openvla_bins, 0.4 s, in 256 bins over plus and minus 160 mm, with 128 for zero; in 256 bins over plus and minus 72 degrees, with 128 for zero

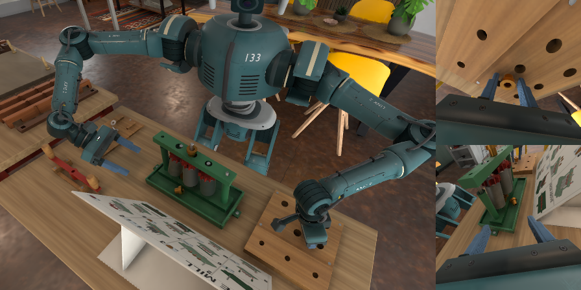R -265 46 718, 81 49 32, -15 71 -69, 80. L 254 254 659, 24 67 70, -1 -72 70, 40. Base. Camera 1475, 5 -70 -72

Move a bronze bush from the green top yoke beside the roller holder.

128 128 128 128 128 128 185 128 122 122 128 128 128 95 128 128 128
